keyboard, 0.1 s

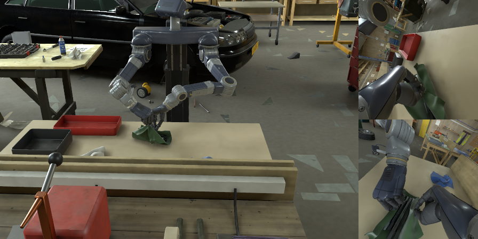R -172 802 1661, 10 96 27, 94 0 -33, 0, tips 15 40 123, 16 54 124, 7 45 63, -11 43 56, -22 42 51. L -141 860 1725, -17 90 -41, 94 1 -35, 0, tips 14 -36 124, 24 -45 124, 6 -46 125, -10 -43 56, -22 -41 51. Base. Camera 1744, 0 43 90, 100 1 0

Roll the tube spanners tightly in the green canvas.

L> a1 r1 s2
